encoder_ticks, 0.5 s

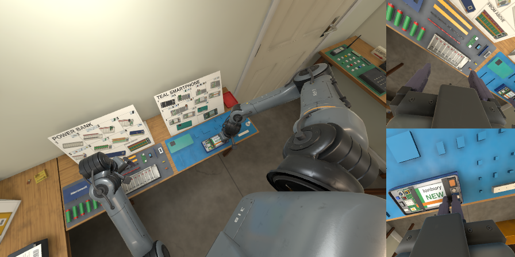R joints 18 75 -73 107 -39 -28 134, 226 -409 39, 0 0 -100, -48 -88 0, 10. L joints 17 -7 -16 94 -6 -112 23, 495 87 221, 0 0 -100, 0 -100 0, 94. Torso joints 594. Base. Head -52 66. Camera 197 -47 901, 25 -32 -91, -79 -62 0
2251,2900,1215,3266,1602,1729,3577,10,2241,1964,1866,3116,1982,771,2308,94,594,0,0,2048,1458,2799

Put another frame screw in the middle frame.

2232,2977,1218,3284,1634,1781,3550,10,2241,1964,1866,3116,1982,771,2308,94,594,0,0,2048,1458,2799
